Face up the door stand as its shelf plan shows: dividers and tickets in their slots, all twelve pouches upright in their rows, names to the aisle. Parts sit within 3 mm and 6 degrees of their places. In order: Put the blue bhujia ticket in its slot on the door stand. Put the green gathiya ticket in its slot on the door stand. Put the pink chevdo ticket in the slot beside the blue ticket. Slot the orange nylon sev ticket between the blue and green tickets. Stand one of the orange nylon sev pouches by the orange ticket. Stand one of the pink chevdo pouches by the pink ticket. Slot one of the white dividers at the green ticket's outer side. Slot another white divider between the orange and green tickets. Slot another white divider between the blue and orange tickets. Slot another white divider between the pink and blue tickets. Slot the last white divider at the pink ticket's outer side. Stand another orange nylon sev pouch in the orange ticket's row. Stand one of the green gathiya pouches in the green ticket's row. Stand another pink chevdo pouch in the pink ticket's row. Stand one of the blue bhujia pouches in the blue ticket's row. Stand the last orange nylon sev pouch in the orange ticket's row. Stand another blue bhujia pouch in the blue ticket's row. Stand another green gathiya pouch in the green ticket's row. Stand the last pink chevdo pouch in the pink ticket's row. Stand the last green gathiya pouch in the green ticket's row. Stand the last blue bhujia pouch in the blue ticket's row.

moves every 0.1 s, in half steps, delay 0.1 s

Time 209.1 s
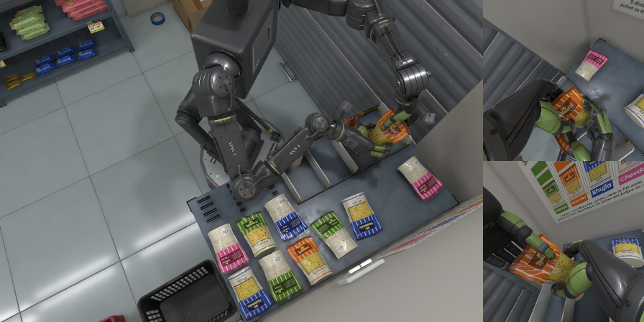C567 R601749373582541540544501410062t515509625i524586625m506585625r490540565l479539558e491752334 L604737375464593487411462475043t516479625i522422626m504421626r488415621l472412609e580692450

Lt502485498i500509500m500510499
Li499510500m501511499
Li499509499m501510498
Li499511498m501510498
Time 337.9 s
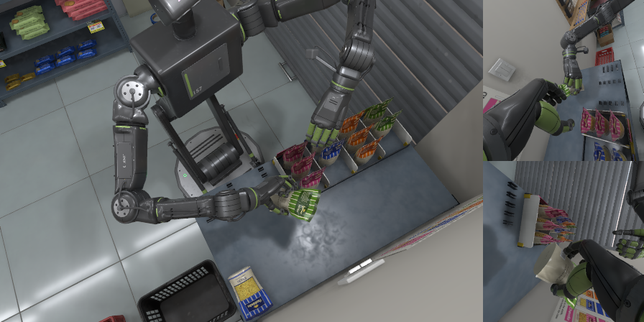C567 R525743322577558475530502595061t515509624i524585625m506585625r490541565l479539558e411732312 L541708359495599491554510584045t515483625i521423625m504423625r487422622l472420609e571675455

R511452582493456459500 L486434532495560503500
R512454584496456459500 L486444529496556505500
R512456584499456460500 L488456525499548506500
R514458583500456458500 L489474520500538503500
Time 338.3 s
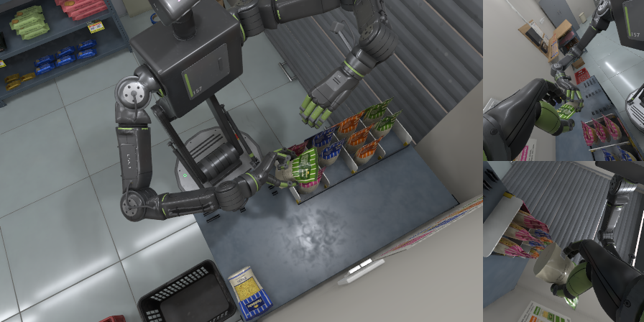C567 R528732341595531501498502600061t515509624i524585625m506585625r490541565l479539559e414740316 L538694365487599490583516554045t515483625i521423625m504423625r487422622l472420609e571676451

R516460582505456458500e555538530 L491490511500526503500
R515466575508460463500 L493500507500514503500
R514472566510466469500
R509482552507474475500
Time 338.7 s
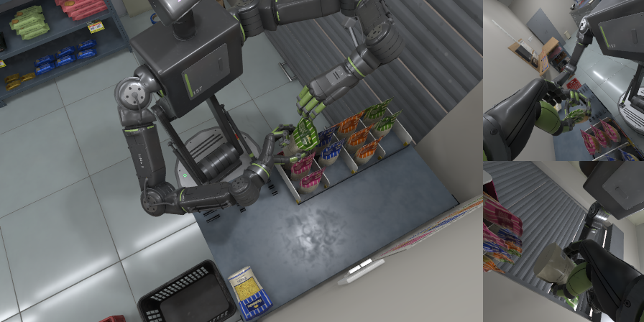C567 R531723359595502532468503595061t516509624i524585625m506585625r490541565l479539559e426749322 L537692368484598491590519539045t515483625i521423625m504423625r487422622l472420609e571677447

R506492537505480482500
R502498520503488491500
R499500508502496496500
hold
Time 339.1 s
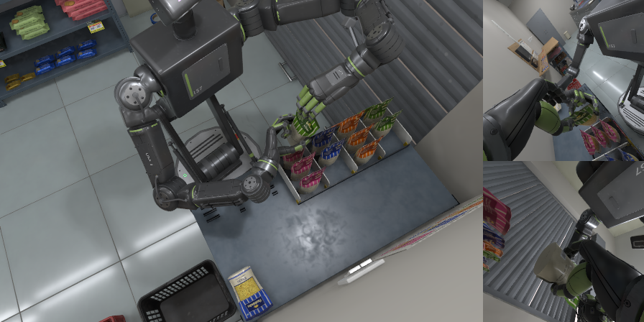C567 R533721366590491544457504590061t516509624i524585625m506585625r490541565l479539559e433752328 L537692368484598492590518539045t515483625i521423625m504423625r487422622l472420609e571677447

hold
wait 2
R498500501
L500506503498504501500t500509500i500492500m500492500r500492500l501494500
L505516504497510502500e503508500
